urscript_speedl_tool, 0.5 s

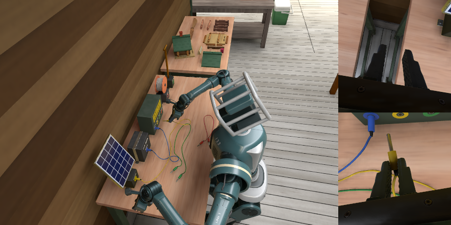R -101 1210 1183, -51 86 2, 5 1 100, 12. L -260 1114 539, -51 85 12, 25 1 97, 27. Base. Camera 1298, -6 69 72, 100 9 0

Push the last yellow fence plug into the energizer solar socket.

speedl(in_tool([0.041, 0.019, 0.040, -0.18, -0.01, 0.29]), a=5) # right
rq_move(254) # right
speedl(in_tool([0.000, 0.000, 0.000, 0.00, 0.00, 0.00]), a=5) # left
rq_move(193) # left
set_base([0.000, 0.000, -0.002])
